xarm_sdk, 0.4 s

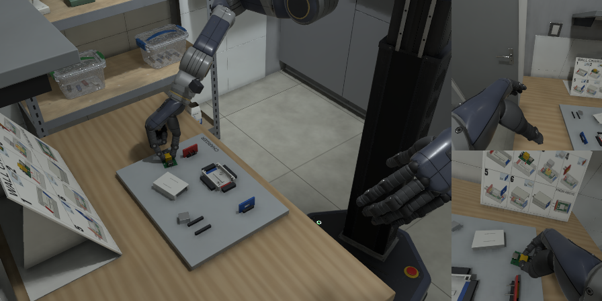R 461 -369 856, 20 31 -93, 85 -53 0, 3, tips 15 34 124, 16 59 126, 6 44 71, -10 40 62, -21 40 56. L 516 183 1122, 12 -65 -75, -99 -10 -7, 96, tips 15 12 123, 21 -106 124, 4 -106 125, -13 -107 122, -28 -104 102. Base. Camera 1041 339 1605, -58 -51 -64, -64 77 -3
right.set_servo_cartesian([460.6, -369.2, 856.4, 179.7, -22.0, 57.8])
right.set_gripper_position(23)
right.move_thumb(15.0, 33.8, 124.5)
right.move_index(16.3, 59.3, 125.8)
right.move_middle(6.2, 43.6, 70.9)
right.move_ring(-9.8, 40.2, 62.0)
right.move_little(-20.8, 39.6, 56.0)
left.set_servo_cartesian([516.3, 183.1, 1121.7, -174.6, -41.0, -87.9])
left.set_gripper_position(850)
left.move_thumb(15.0, 12.0, 123.1)
left.move_index(21.1, -105.6, 124.2)
left.move_middle(4.0, -106.2, 125.3)
left.move_ring(-12.6, -106.9, 121.5)
left.move_little(-28.2, -104.4, 102.2)
base.move(0.0, 0.0, 0.0)

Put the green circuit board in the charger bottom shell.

right.set_servo_cartesian([459.1, -362.9, 877.3, 180.1, -22.1, 73.0])
right.set_gripper_position(0)
right.move_thumb(16.5, 48.6, 119.7)
right.move_index(18.7, 43.6, 119.9)
right.move_middle(6.3, 43.7, 66.4)
right.move_ring(-9.7, 40.6, 57.7)
right.move_little(-20.8, 39.9, 53.6)
left.set_servo_cartesian([516.4, 183.2, 1121.7, -174.5, -41.0, -88.0])
base.move(-0.2, 0.2, 0.0)
